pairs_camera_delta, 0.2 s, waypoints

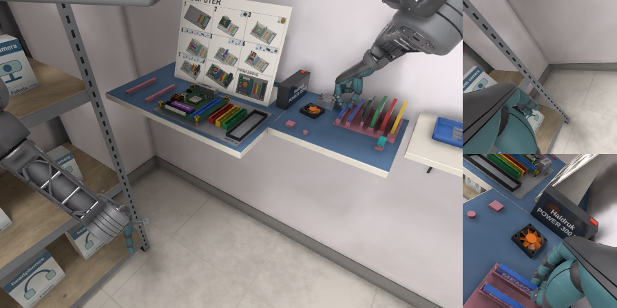R 364 -156 883, 16 83 54, -80 -21 56, 0, tips 15 40 123, 23 55 125, 7 55 125, -10 41 63. L -309 241 852, -1 77 64, 34 60 -72, 96, tips 15 12 123, 21 -106 124, 4 -106 125, -13 -107 122. Camera 1364, 0 -77 -64

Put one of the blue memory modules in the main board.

R: position x=+1 y=-2 z=-3 rotation rx=-0.1 ry=+0.1 rz=-0.1 grip=-1 thumb thumb_x=+9 thumb_y=+47 thumb_z=-35 index index_x=-7 index_y=-28 index_z=-16 middle middle_x=-2 middle_y=-25 middle_z=-17 ring ring_x=+0 ring_y=+0 ring_z=-2 | L: position x=+1 y=+0 z=+0
